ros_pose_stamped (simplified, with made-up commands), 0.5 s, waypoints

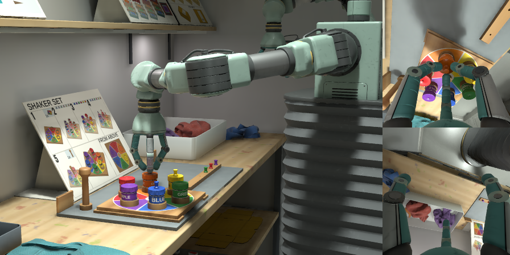R 408 -325 306, 0 0 -100, 0 100 0, 142, tips 0 -82 147, 71 41 147, -71 41 147. L 468 406 94, 0 0 -100, -41 -91 0, 20, tips 0 18 146, 15 -9 146, -15 -9 146. Base. Camera -368 1642 447, 49 -86 -16, -87 -50 0
right_pose: {position: {x: 0.4084, y: -0.3245, z: 0.3061}, orientation: {x: -0.001, y: -1.000, z: 0.000, w: 0.000}}
right_gripper: {position: 0.1421}
right_thumb: {thumb_x: 0.0000, thumb_y: -0.0818, thumb_z: 0.1467}
right_index: {index_x: 0.0707, index_y: 0.0408, index_z: 0.1467}
right_middle: {middle_x: -0.0707, middle_y: 0.0408, middle_z: 0.1467}
left_pose: {position: {x: 0.4680, y: 0.4061, z: 0.0942}, orientation: {x: -0.978, y: 0.208, z: 0.000, w: 0.000}}
left_gripper: {position: 0.0197}
left_thumb: {thumb_x: 0.0000, thumb_y: 0.0183, thumb_z: 0.1458}
left_index: {index_x: 0.0151, index_y: -0.0088, index_z: 0.1458}
left_middle: {middle_x: -0.0153, middle_y: -0.0089, middle_z: 0.1458}
base: {forward: 0.0000, left: 0.0000, turn_left: 0.000}

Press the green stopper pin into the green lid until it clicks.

right_pose: {position: {x: 0.4082, y: -0.3244, z: 0.3062}, orientation: {x: -0.001, y: -1.000, z: -0.001, w: 0.001}}
left_pose: {position: {x: 0.4606, y: 0.3215, z: 0.1137}, orientation: {x: -0.978, y: 0.208, z: 0.000, w: 0.000}}
left_gripper: {position: 0.0235}
left_thumb: {thumb_x: 0.0000, thumb_y: 0.0196, thumb_z: 0.1467}
left_index: {index_x: 0.0167, index_y: -0.0099, index_z: 0.1468}
left_middle: {middle_x: -0.0173, middle_y: -0.0103, middle_z: 0.1463}
base: {forward: -0.0001, left: 0.0000, turn_left: 0.000}
